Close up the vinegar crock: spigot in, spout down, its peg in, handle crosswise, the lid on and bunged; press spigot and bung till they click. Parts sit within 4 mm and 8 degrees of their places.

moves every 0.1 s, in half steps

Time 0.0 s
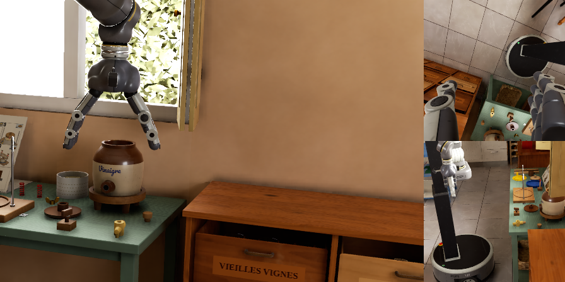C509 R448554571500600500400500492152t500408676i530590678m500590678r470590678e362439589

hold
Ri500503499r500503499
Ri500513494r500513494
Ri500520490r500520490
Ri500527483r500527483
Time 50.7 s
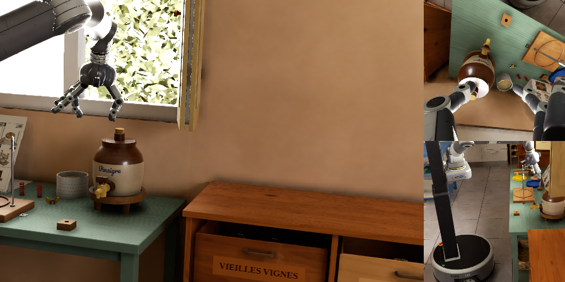C509 R411561723491596526401494491079t500448676i530622659m500550678r470624658e413484607

hold
R500500500
hold
hold
hold
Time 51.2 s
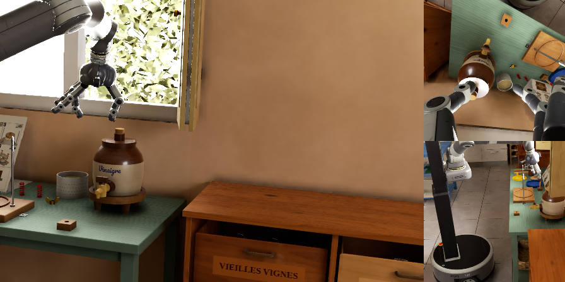C509 R411561723491596526401493491079t500448676i530622659m500550678r470624658e413484607

done
